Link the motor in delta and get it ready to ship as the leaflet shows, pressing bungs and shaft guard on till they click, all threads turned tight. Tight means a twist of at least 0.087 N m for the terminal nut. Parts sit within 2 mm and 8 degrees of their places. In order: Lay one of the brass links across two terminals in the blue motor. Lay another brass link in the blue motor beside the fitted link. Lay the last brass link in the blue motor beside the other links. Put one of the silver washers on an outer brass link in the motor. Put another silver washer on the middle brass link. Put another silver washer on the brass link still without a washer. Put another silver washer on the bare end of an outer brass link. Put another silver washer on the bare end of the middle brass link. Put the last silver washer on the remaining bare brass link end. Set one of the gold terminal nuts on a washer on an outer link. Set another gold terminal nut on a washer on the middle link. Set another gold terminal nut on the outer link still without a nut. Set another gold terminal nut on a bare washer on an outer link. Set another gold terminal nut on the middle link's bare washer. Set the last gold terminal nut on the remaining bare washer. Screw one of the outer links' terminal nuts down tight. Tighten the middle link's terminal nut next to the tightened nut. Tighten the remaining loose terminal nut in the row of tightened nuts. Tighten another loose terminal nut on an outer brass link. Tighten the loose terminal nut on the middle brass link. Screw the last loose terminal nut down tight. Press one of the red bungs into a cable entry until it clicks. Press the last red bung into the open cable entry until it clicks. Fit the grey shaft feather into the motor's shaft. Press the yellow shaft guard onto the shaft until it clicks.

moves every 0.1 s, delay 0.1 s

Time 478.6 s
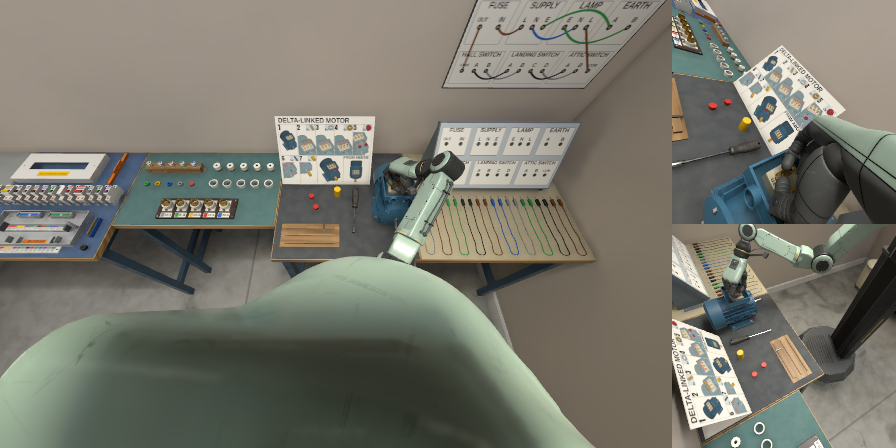C562 R556681389497600505446495584004t522539629i526572631m508553586r486549578e535647293

Rt490506500i509495500
Rt495506500i504495500
Rt500506499i499494499
Rt504506499i496493498
Rt505506499i496494498
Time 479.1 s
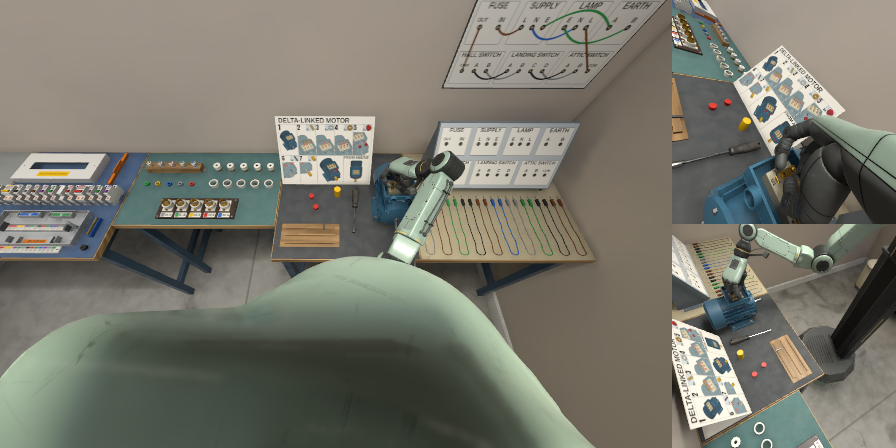C562 R556681389497600505446495584000t512546628i534564631m508553586r486549578e535647293

Rt504503500i497497499
Rt505503499
Rt506502499i497497498
Rt506502498i496498497
Rt507502497i496498497
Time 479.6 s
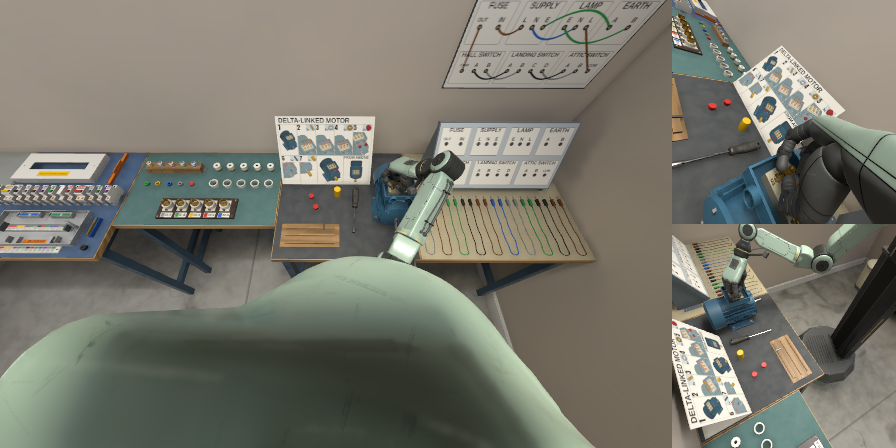C562 R557681389497600505446494584000t515546629i531565632m508553586r486549578e535647293

Rt507503497i496497497
Rt506503498i496496498
Rt505504498i497496498
Rt504504498
Rt502497500i500503500
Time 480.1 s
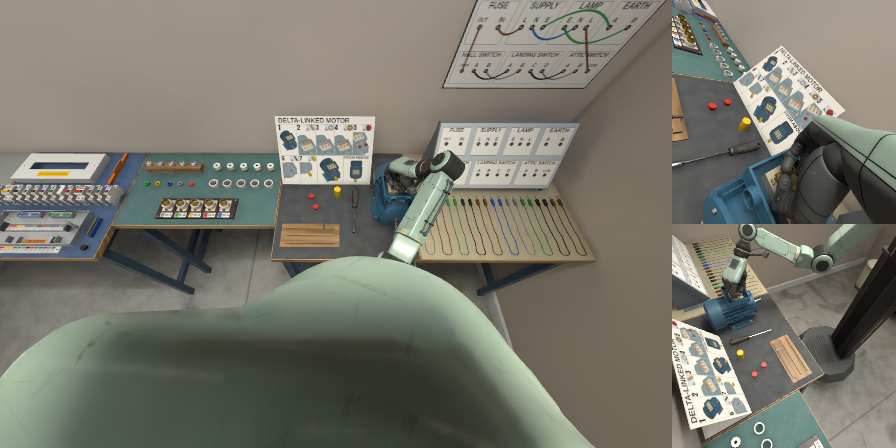C562 R557681389497600505446494584000t522543629i525567631m508553586r486549578e535647293

Rt501495500i499505500
Rt499495500i500505500
Rt495498500i505502500
Rt491502500i509498500
Rt489505500i510495500
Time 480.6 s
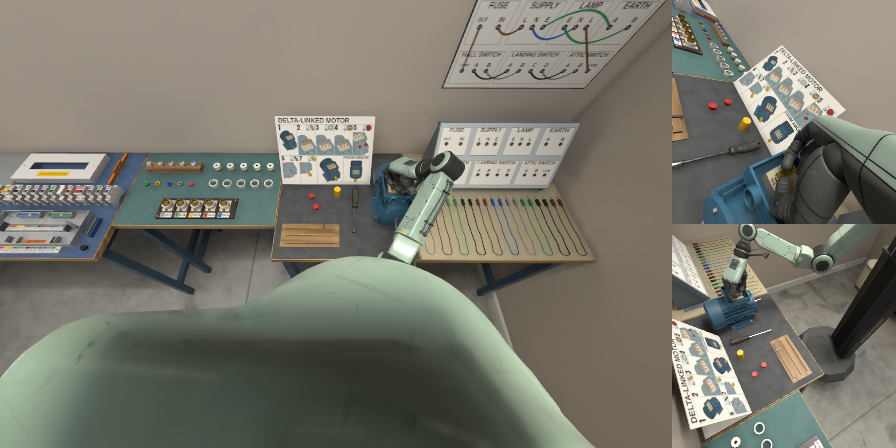C562 R556681389497600505446495584004t520539629i527571631m508553586r486549578e535647293

R500500500t493506500i506495500
Rt498506499i501495499
Rt502506499i497494499
Rt504506499i495493498
Rt505503500i497496499
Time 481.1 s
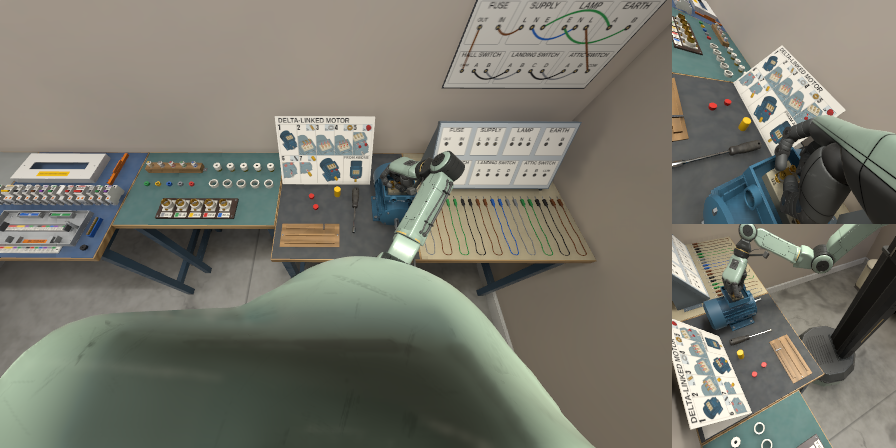C562 R556681389497600505446495584000t513547628i533563631m508553586r486549578e535647293

Ri497497498
Rt505502499i497497498
Rt506502498i496498497
Rt507502498i496497497
Rt507502498i496497497
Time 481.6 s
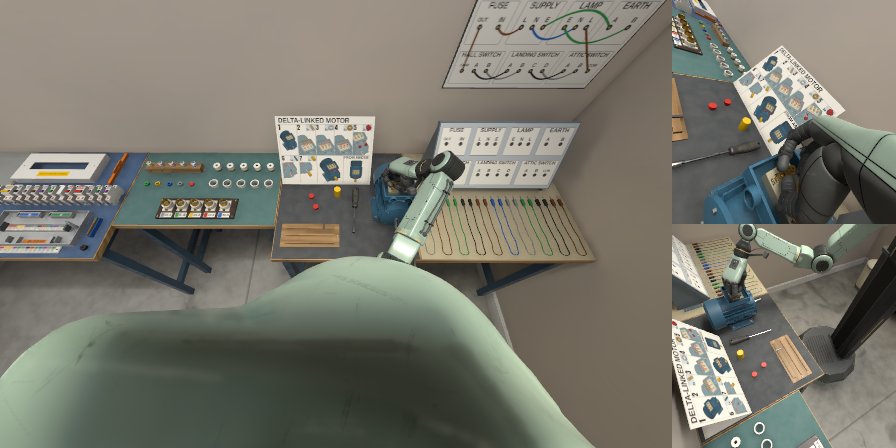C562 R556681389497600505446495584000t516545629i530566632m508553586r486549578e535647293

Rt506503498i496497498
Rt506504498
Rt505504498
Rt502498500i499501500
Rt501495500i499504500
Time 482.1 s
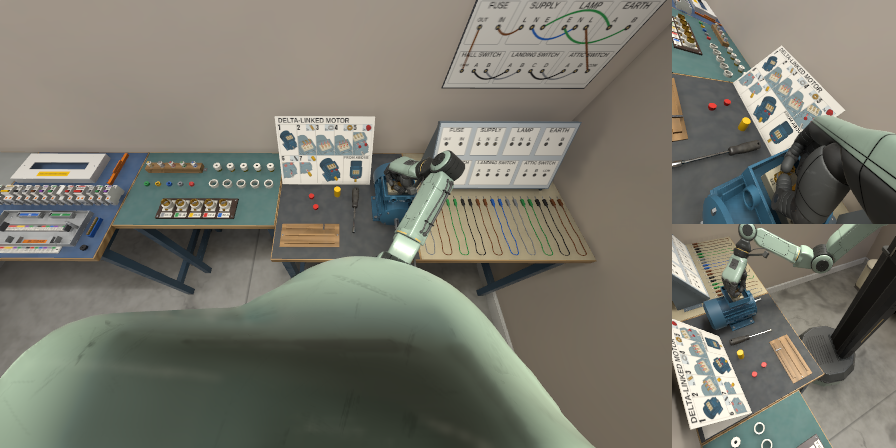C562 R557681389497600505446494584000t522544629i525567631m508553586r486549578e535647293

Ri500505500
Rt497496500i503504500
Rt492500500i507500500
Rt489504500i510496500
Rt490506500i508495500
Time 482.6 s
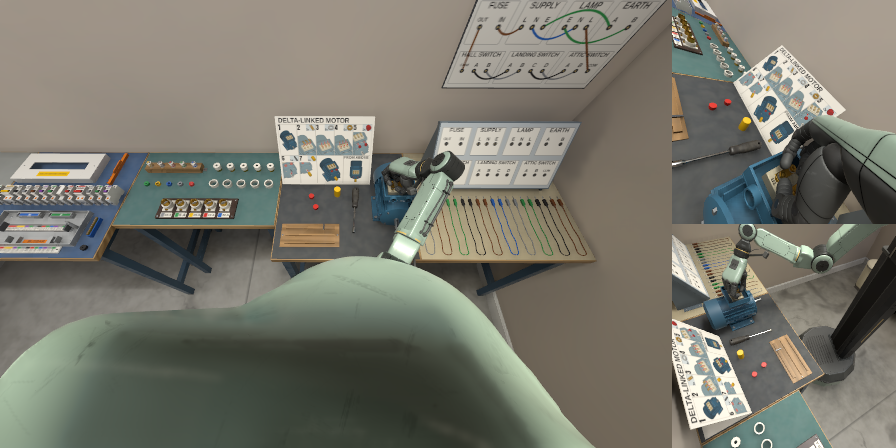C562 R556681389497600505446495584004t518539629i529571631m508553586r486549578e535647293

Rt496506499i503495499
Rt501506499i499494499
Rt504507498i496493498
Rt505505499i496495498
Rt504503499i497497499
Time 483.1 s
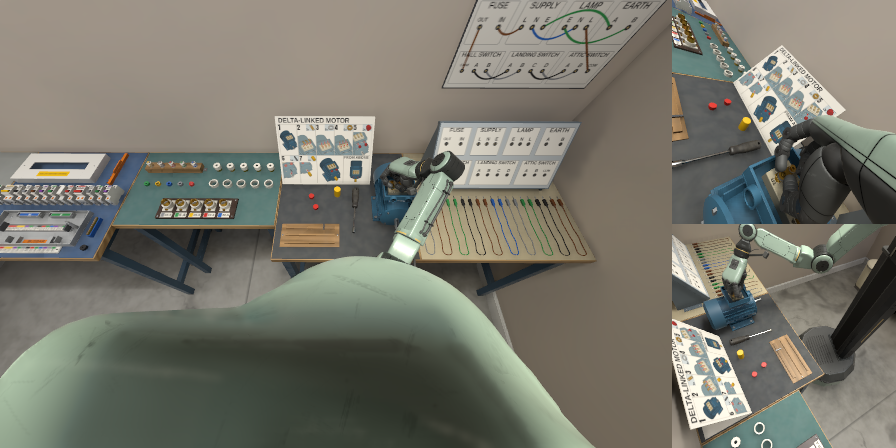C562 R556681389497600505446495584000t513547628i533563631m508553586r486549578e535647292

Rt505502499i497497498
Rt506502499i497497498
Rt507502498i496498497
Rt507503498i496498497
Rt506503497i495497497
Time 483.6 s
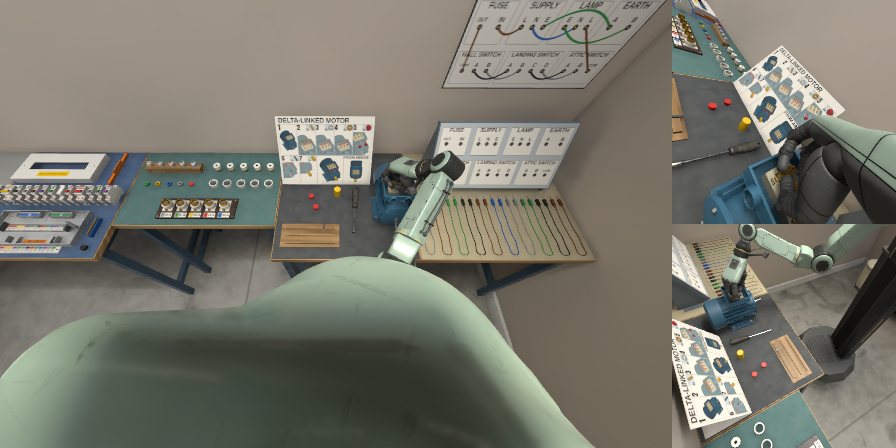C562 R556681389497600505446495584000t517545629i530566632m508553586r486549578e535647293

Rt506503498
Ri498496498
Rt503499500i499500500
Rt501497500i499503500
Rt501495500i499505500
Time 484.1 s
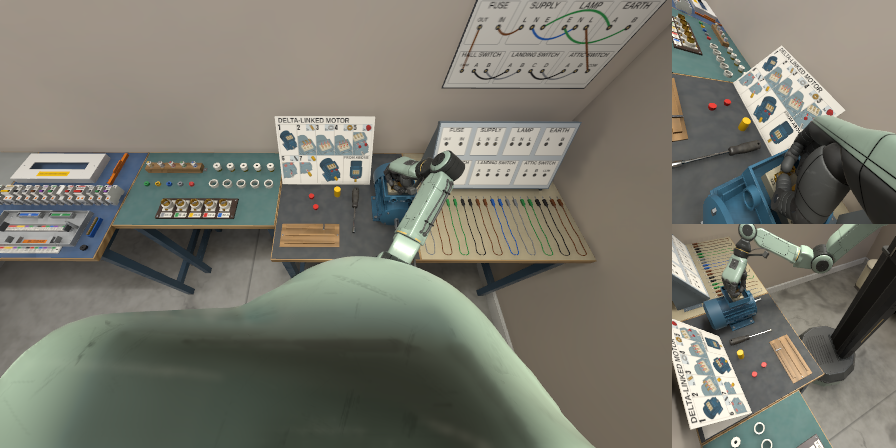C562 R556681389497600505446494584000t523543629i525567631m508553586r486549578e535647293

R500501500t498496500i501505500
Rt494498500i506502500
Rt490503500i510497500
Rt489505500i509495500
Rt494506500i505494500
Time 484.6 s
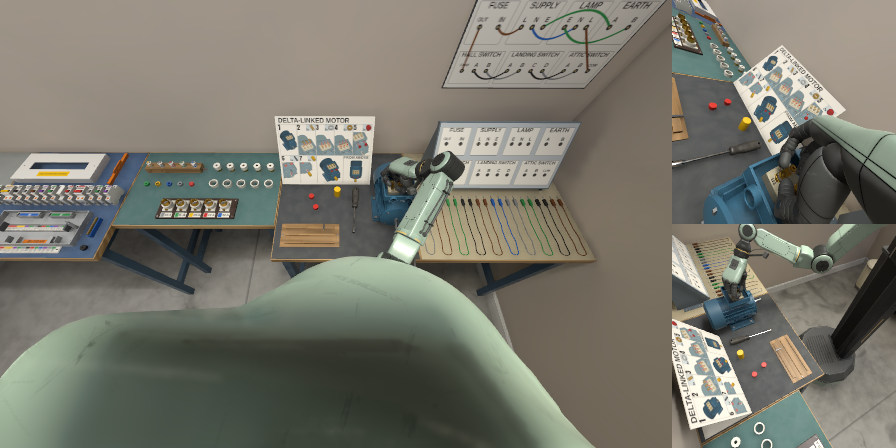C562 R556681389497600505446495584002t515541629i532570631m508553586r486549578e535647293

Rt499506499i500494499
Rt503507499i497494499
Rt504506498i495494498
Rt505503499
Ri497497498
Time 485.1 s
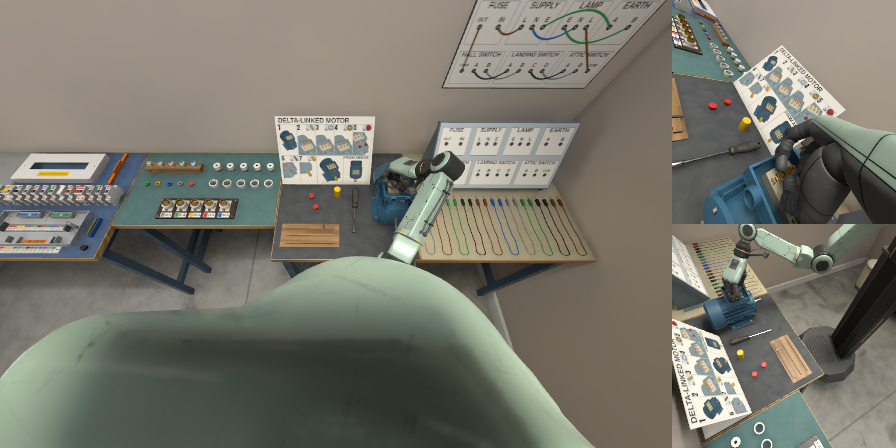C562 R556681389497600505446494584000t513547629i533564631m508553586r486549578e535647293

Rt505502499i497497498
Rt506502498i497497497
Rt507502498i496497497
Rt507503497i496497497
Rt506503498i496497498
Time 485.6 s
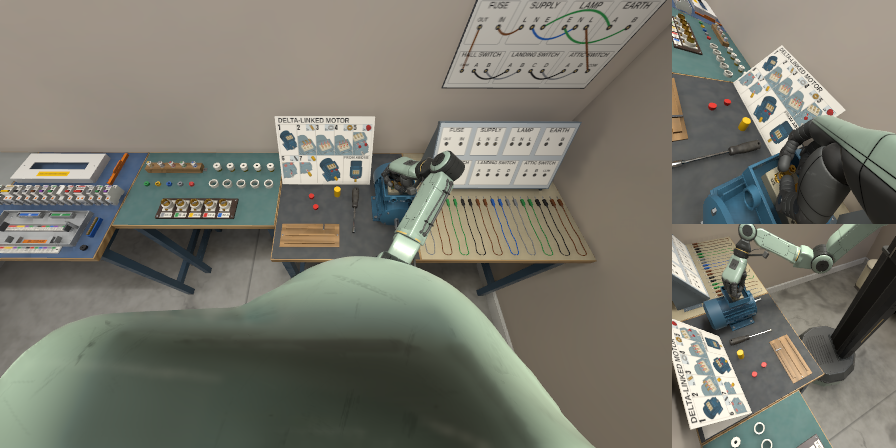C562 R556681389497600505446495584000t518544629i529566631m508553586r486549578e535647293

Rt506504498
hold
Rt502498500i499502500
Rt501495500i499505500
Rt500495500i500505500
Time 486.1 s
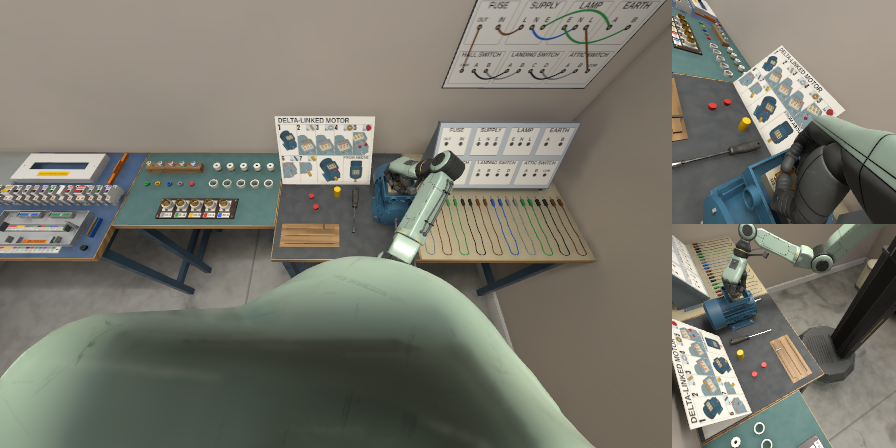C562 R556681389497600505446495584000t523543629i525567631m508553586r486549578e535647293

Rt496497500i504503500
Rt491501500i508499500
Rt489505500i510496500
Rt491506500i506495500
Rt497506499i502494499
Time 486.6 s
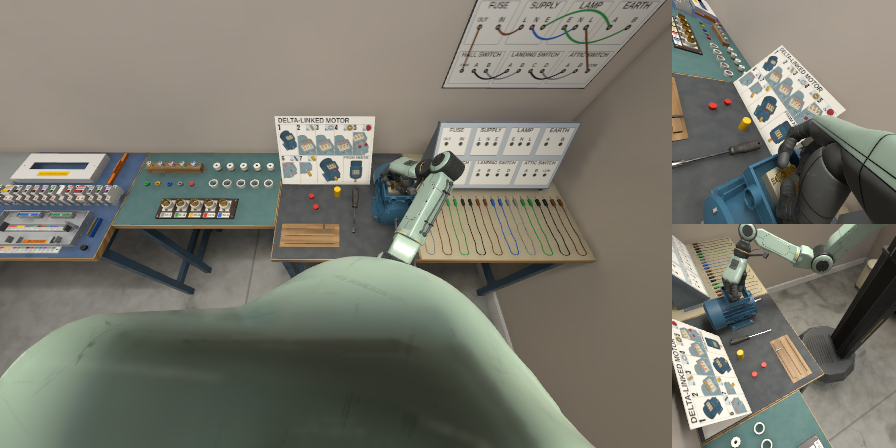C562 R556681389497600505446495584000t513542629i534569631m508553586r486549578e535647293

Rt501506499i498494499
Rt504506499i496493498
Rt505504500
Rt505503499i497497498
Rt505502499
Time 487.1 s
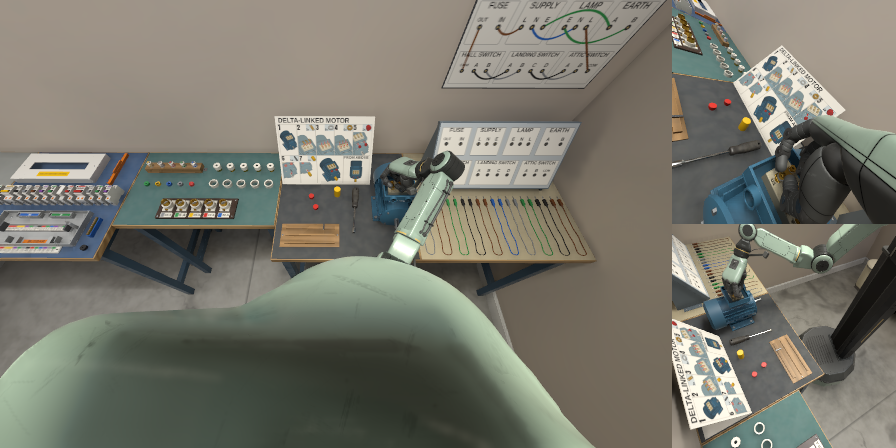C562 R556681389497600505446494584000t513547629i533563631m508553586r486549578e535647293

Rt506502498i496498497
Rt507502498i496498497
Rt507502498i495497498
Rt506503498i496497498
Rt506503498
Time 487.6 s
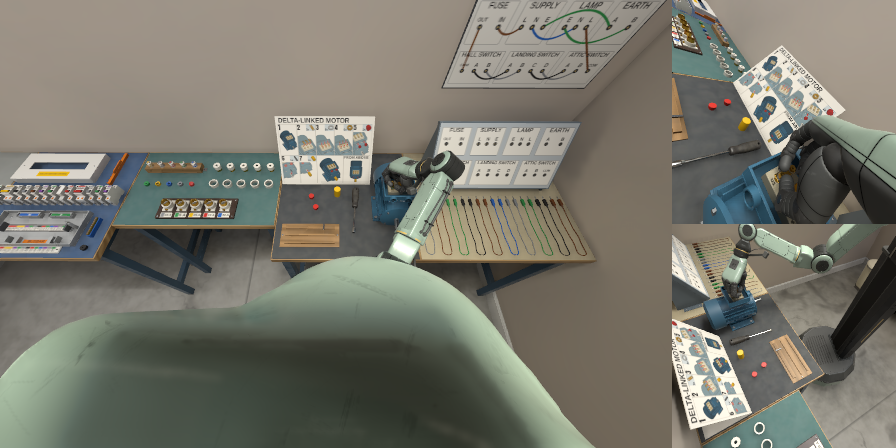C562 R556681389497600505446494584000t519544629i527566632m508553586r486549578e535647293

Rt505504498
Rt503499500i499501500
Rt502496500i499504500
Rt501495500i499505500
Rt497496500i502504500
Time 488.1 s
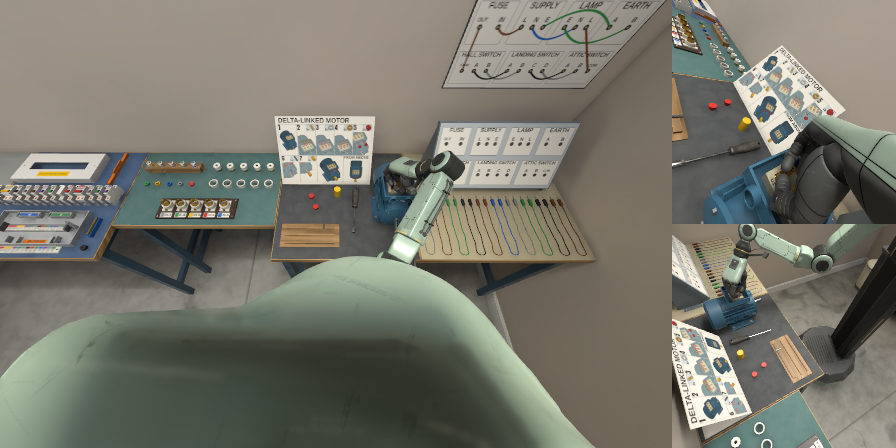C562 R556681389497600505446495584000t524541629i525569631m508553586r486549578e535647293

R500500500t492499500i506501500
Rt489503500i510497500
Rt489506500i508495500
Rt495506499i504494499
Rt500506499i499494499
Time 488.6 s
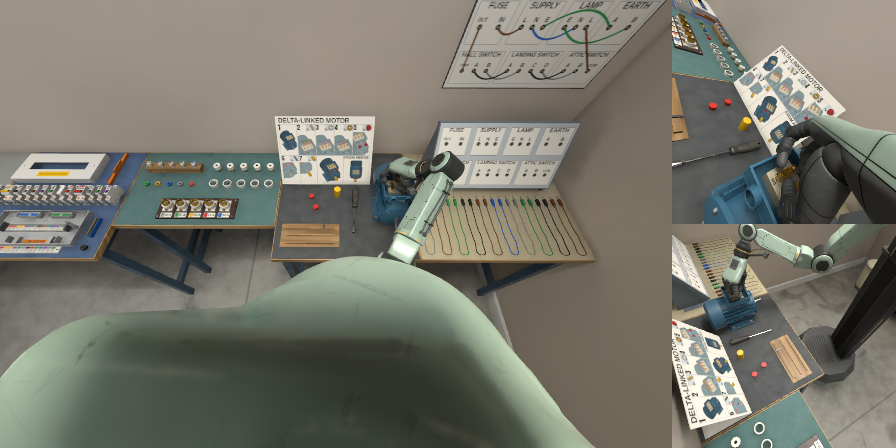C562 R556681389497600505446495584000t513543629i535568631m508553586r486549578e535647293

Rt503507498i496493498
Rt505506499
Rt504503499i497497499
Rt505503499
Rt506502499i497498498
